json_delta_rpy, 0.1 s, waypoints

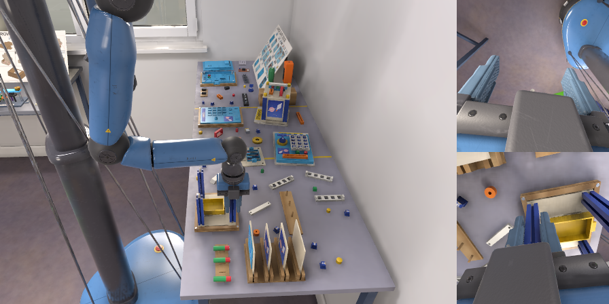R 288 -268 88, 0 0 -100, -93 37 0, 23. L 80 509 219, 0 0 -100, 0 -100 0, 94. Base. Camera -22 -918 846, 33 73 -60, 91 -41 0

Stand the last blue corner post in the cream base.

{"right": {"position": {"x": -0.1, "y": 0.1, "z": -6.5}, "rotation": {"roll": -0.2, "pitch": 0.1, "yaw": 0.2}, "grip": 0.11}, "left": {"position": {"x": -0.6, "y": 0.3, "z": 0.2}, "rotation": {"roll": -0.1, "pitch": 0.1, "yaw": 0.0}}, "base": {"forward": -0.2, "left": 0.7, "turn_left": 0.0}}
